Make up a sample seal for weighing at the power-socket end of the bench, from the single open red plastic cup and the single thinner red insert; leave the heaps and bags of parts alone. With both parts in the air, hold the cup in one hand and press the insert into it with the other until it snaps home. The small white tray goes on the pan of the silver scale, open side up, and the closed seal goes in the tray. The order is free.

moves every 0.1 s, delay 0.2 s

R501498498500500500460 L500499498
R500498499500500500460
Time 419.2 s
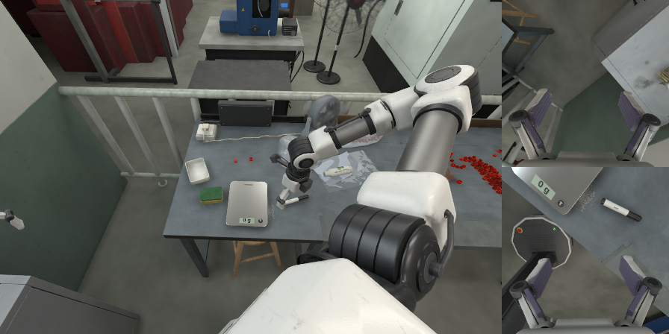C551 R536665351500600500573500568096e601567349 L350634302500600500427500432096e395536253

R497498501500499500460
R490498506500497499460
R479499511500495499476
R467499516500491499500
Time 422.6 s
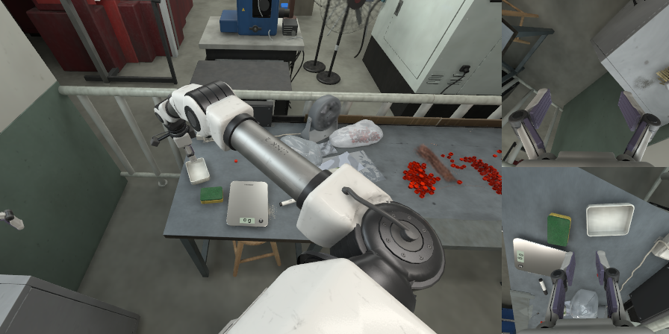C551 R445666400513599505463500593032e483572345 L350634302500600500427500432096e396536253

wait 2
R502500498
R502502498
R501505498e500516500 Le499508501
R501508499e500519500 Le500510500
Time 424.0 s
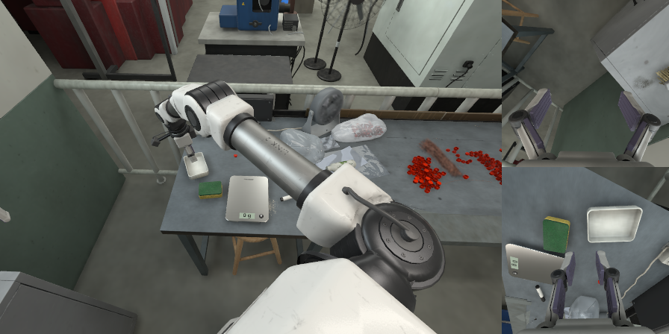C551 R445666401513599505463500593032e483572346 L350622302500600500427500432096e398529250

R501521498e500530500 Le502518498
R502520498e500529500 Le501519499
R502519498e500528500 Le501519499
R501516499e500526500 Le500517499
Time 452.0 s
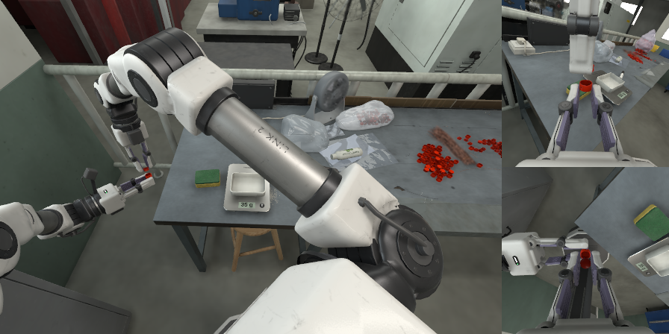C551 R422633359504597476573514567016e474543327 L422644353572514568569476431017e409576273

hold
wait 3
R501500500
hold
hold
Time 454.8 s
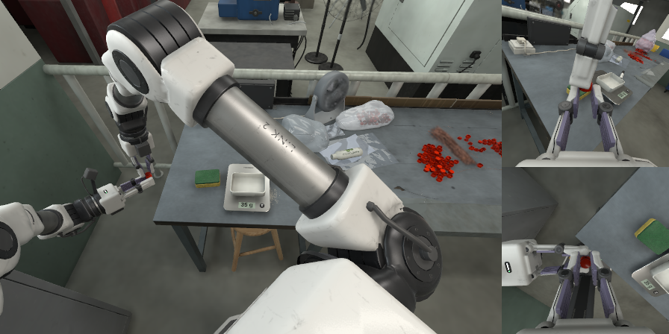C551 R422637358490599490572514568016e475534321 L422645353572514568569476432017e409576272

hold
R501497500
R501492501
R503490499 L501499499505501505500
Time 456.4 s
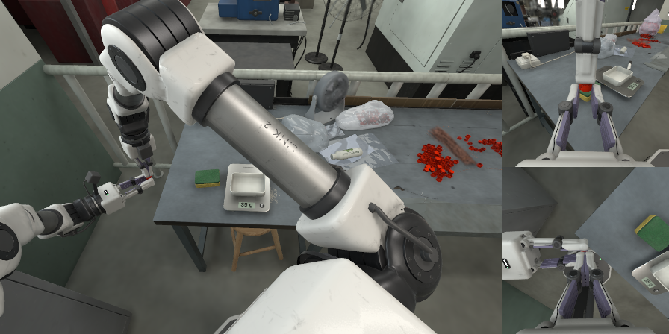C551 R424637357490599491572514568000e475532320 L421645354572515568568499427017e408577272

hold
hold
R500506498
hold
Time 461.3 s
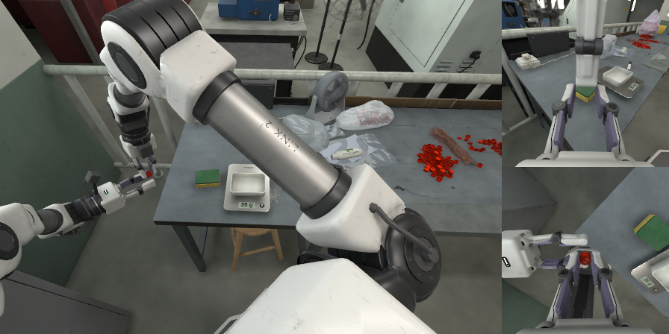C551 R427636357489599491570514570017e478529322 L422645354573514567568500427030e409577273

R547512514503473502500
R544513512503471502500
R540512510503470502500
R538512510503470502500
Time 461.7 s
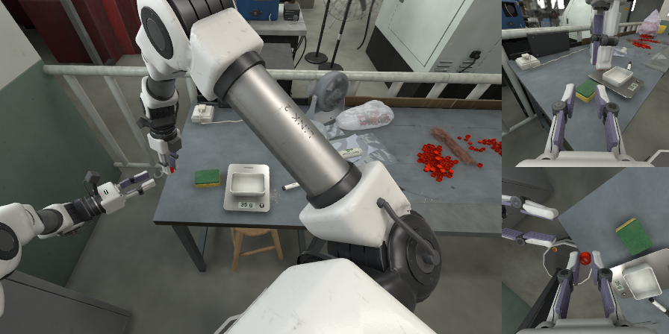C551 R444639363489599490543514589017e488526331 L421645354572514567568500427030e408577272

R536512510503471502500
R536512509503471502500
R535512509503471502500
R535512509503470502500
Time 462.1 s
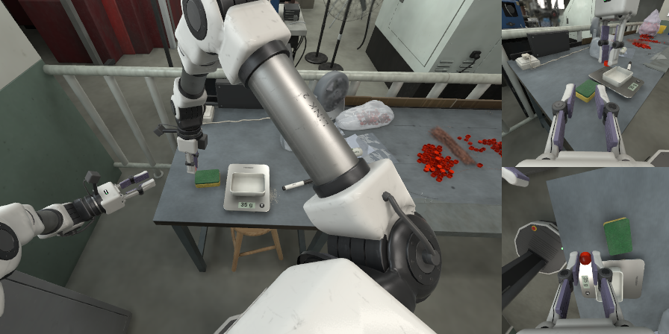C551 R459644368489599488504512599017e498526340 L421645354572514567568500427030e408577272

R535512510503471502500
R536512510503471502500
R537513510504470502500
R539514510504470502500
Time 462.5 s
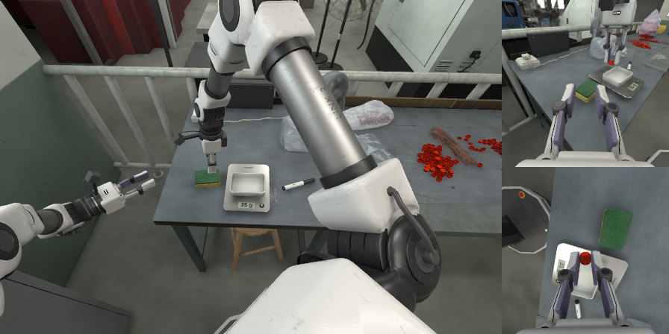C551 R473649372490599488464508593017e510529349 L421645354572514567568500427030e408577272

R540515512503471502500
R542518512503473502500
R539520511503476501500
R532520508502482500500
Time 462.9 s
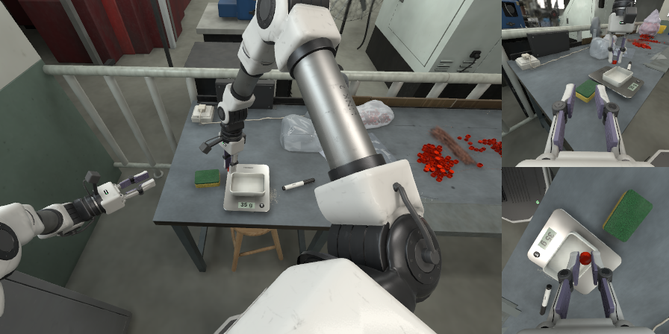C551 R488655377491599488430502571017e525534357 L421645354572514567568500427030e408577272

R521518505502488500500
R510514502
R503509500
hold
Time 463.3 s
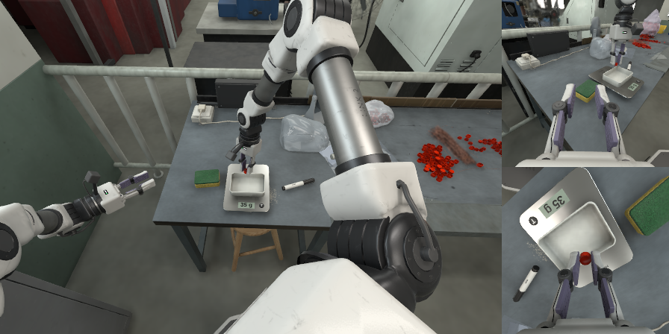C551 R499664380492599488416500554017e531540361 L421645354572514567568500427030e408577272

hold
R500498498500500500500
hold
hold
hold
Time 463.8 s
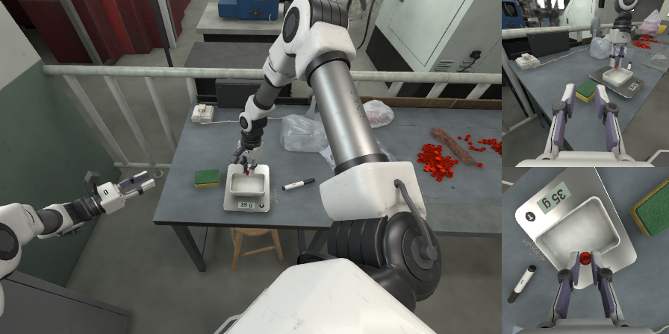C551 R500665380492599488415500553017e531541361 L421645354572514567568500427030e408577272

hold
hold
L500498497
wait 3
R500504495
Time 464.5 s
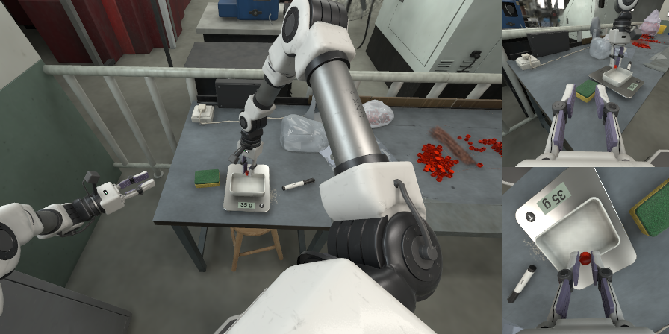C551 R500665380492599488415500553017e531541361 L421644354572514567568500427030e408576272

R500511491
R500520487
R501524485
R501520486
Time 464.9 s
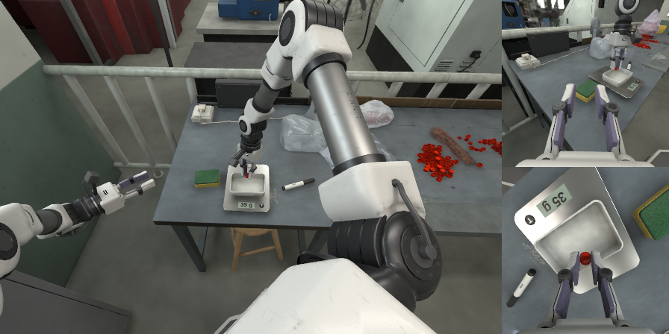C551 R499670377492599488415500553017e528544362 L421644354572514567568500427030e408576272

R501513490 L500499498
R501505494 L500499498
R501500497500500500510
hold
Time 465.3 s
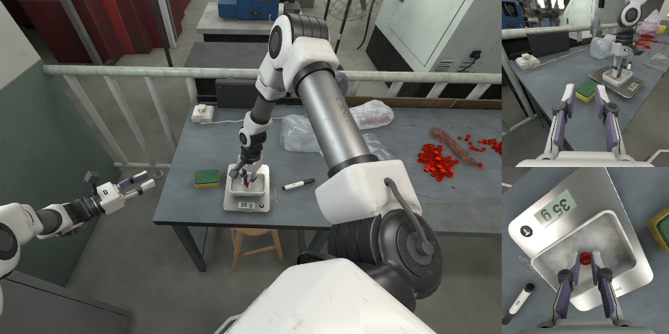C551 R500676374492599488415500553017e525548362 L421644353572514567568500427030e408576272

hold
hold
hold
hold
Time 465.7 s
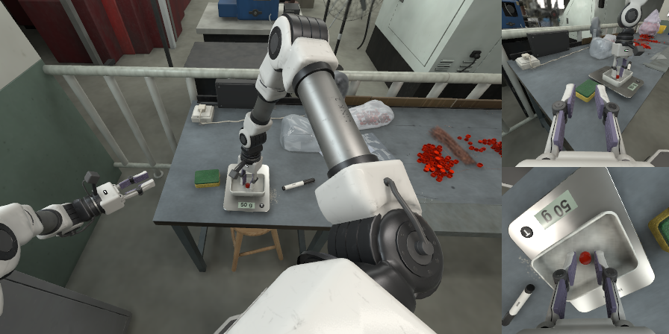C551 R500676374492599488415500553028e525548362 L421645354573514567568500427030e408577272

R500492498
R500484498
R500469498
R499457498
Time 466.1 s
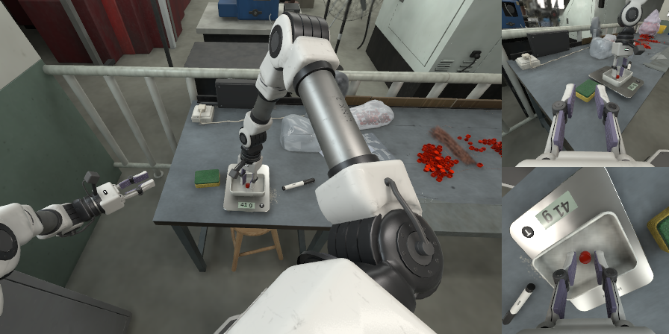C551 R499675373492599488415500553028e525548362 L421645353572514567568499427030e408577272

R495449496
R491448495
R488454495
R488463495
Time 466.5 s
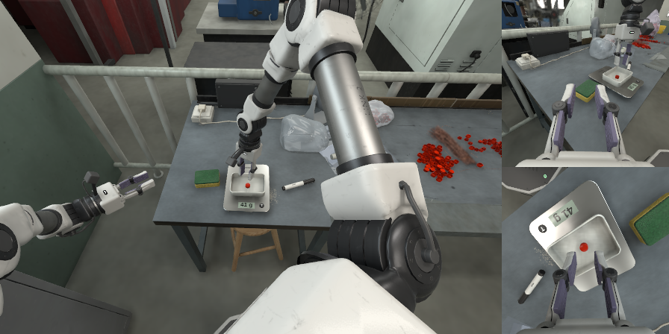C551 R497656373492599488415499553028e532532357 L421644354573514567568500427030e407577272

R491475496
R494484497
R497492498
hold
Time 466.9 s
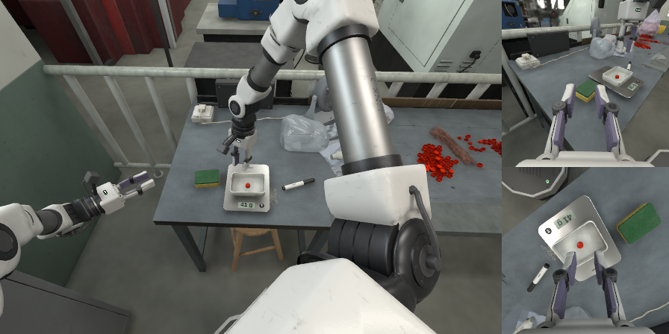C551 R493644372492599488415500553028e532524353 L421645354573514567568500427030e408577272

R501499498
hold
hold
hold
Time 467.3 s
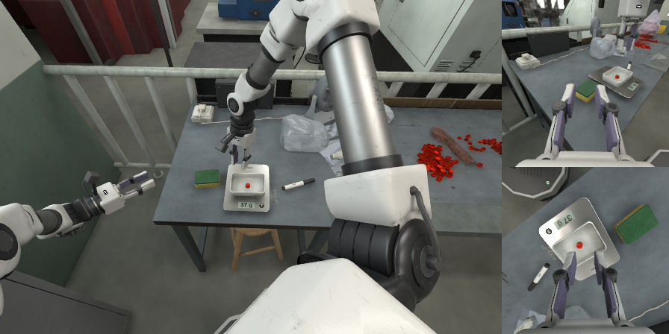C551 R493644372492599488415500553028e532523352 L421645354573514567568500427030e408577272

hold
hold
hold
hold
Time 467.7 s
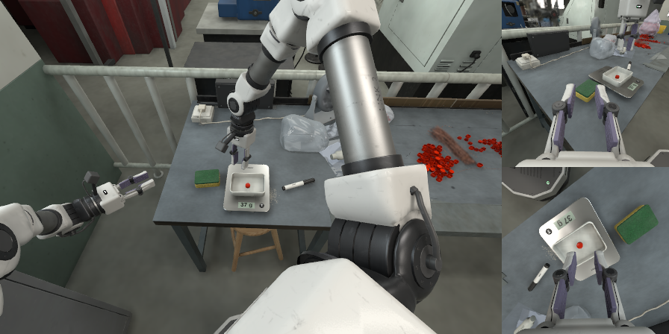C551 R493644372492599488415500553028e532523352 L421644354572514567568500427030e408577272

hold
hold
hold
hold
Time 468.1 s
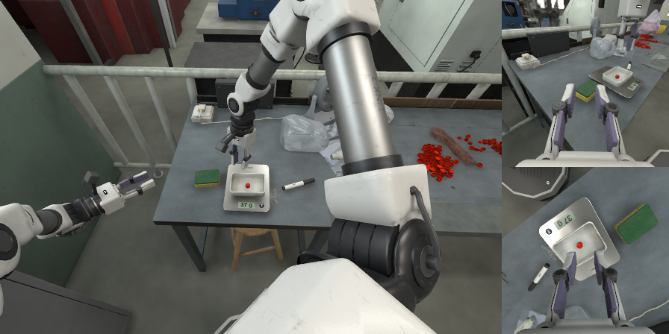C551 R493644372492599488415500553028e532523352 L421644354572514567568500427030e408577272

done
